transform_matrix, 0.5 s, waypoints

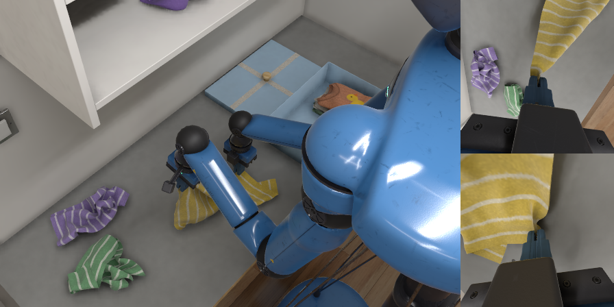R 512 -100 41, 0 0 -100, 100 0 0, 3. L 509 149 235, 21 0 -98, -98 0 -21, 3. Base. Camera -55 649 1333, 39 -48 -79, -77 -64 1
right matrix: -0.002 1.000 0.005 0.512 1.000 0.002 -0.004 -0.100 -0.004 0.005 -1.000 0.041; gripper: 0.003
left matrix: 0.000 -0.978 0.209 0.509 -1.000 0.000 0.002 0.149 -0.002 -0.209 -0.978 0.235; gripper: 0.003
base: 0.000 0.000 0.000

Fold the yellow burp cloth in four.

right matrix: -0.002 1.000 0.030 0.511 1.000 0.002 -0.009 -0.129 -0.009 0.030 -1.000 0.087; gripper: 0.004
left matrix: 0.000 -0.978 0.210 0.508 -1.000 0.000 0.002 0.149 -0.002 -0.210 -0.978 0.235; gripper: 0.005
